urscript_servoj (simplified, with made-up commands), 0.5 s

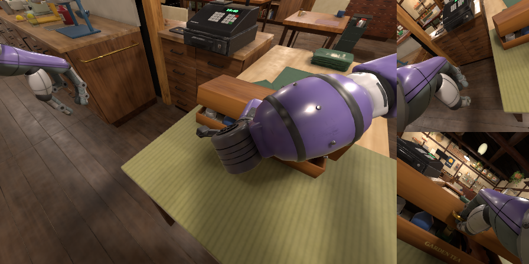R joints 132 26 -122 128 31 -114 135, 518 -140 120, 47 -28 -83, 72 -43 55, 0, tips 16 43 123, 24 51 125, 7 49 124, -10 43 56. L joints 150 86 -100 127 83 -72 34, 450 300 223, 0 0 -100, -98 17 0, 22, tips 15 -28 124, 24 -65 125, 7 -65 125, -10 -41 66. Torso joints 360. Base. Head 3 48. Camera 185 4 438, 67 3 -74, 5 -100 0
right: servoj([2.3115, 0.4514, -2.1368, 2.2388, 0.5445, -1.9939, 2.3482])
right: rq_move(255)
right: set_thumb([0.016, 0.043, 0.123])
right: set_index([0.024, 0.051, 0.125])
right: set_middle([0.007, 0.049, 0.124])
right: set_ring([-0.010, 0.043, 0.056])
left: servoj([2.6209, 1.4924, -1.7460, 2.2152, 1.4564, -1.2623, 0.5858])
left: rq_move(196)
left: set_thumb([0.015, -0.028, 0.124])
left: set_index([0.024, -0.065, 0.125])
left: set_middle([0.007, -0.065, 0.125])
left: set_ring([-0.010, -0.041, 0.066])
set_torso([0.360])
set_base([0.000, 0.000, 0.0000])
set_head([0.0465, 0.8374])

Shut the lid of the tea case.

right: servoj([2.3297, 0.3122, -2.2927, 2.2076, 0.5814, -2.0081, 2.5408])
right: rq_move(254)
right: set_thumb([0.017, 0.055, 0.119])
right: set_index([0.022, 0.046, 0.123])
right: set_middle([0.006, 0.044, 0.122])
left: servoj([2.6332, 1.4896, -1.7352, 2.2114, 1.4683, -1.2748, 0.5832])
left: rq_move(195)
left: set_ring([-0.010, -0.040, 0.065])
set_torso([0.355])
set_base([0.000, 0.000, 0.0001])
